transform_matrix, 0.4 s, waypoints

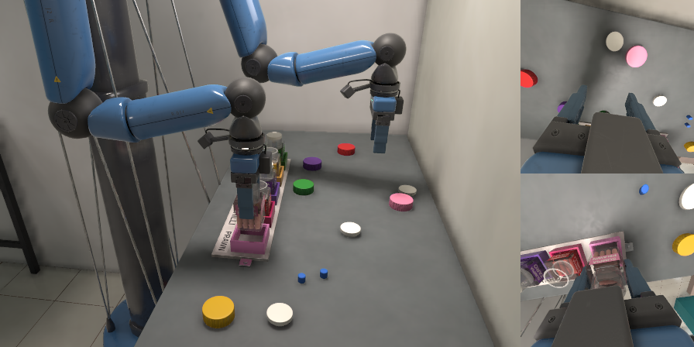R 335 -84 107, 0 0 -100, 36 -93 0, 60. L 495 274 143, 0 0 -100, 36 -93 0, 72. Base. Camera 725 -688 541, -46 76 -45, 86 50 -2
right matrix: 0.935 0.356 0.004 0.335 0.356 -0.935 -0.002 -0.084 0.003 0.003 -1.000 0.107; gripper: 0.060
left matrix: 0.935 0.356 -0.001 0.495 0.356 -0.935 0.002 0.274 0.000 -0.002 -1.000 0.143; gripper: 0.072
base: 0.000 0.000 0.000

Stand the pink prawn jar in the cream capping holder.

right matrix: 0.935 0.355 0.002 0.335 0.355 -0.935 -0.002 -0.085 0.001 0.003 -1.000 0.096; gripper: 0.055
left matrix: 0.935 0.356 0.000 0.496 0.356 -0.935 0.002 0.274 0.001 -0.002 -1.000 0.142
base: 0.000 0.000 -0.001
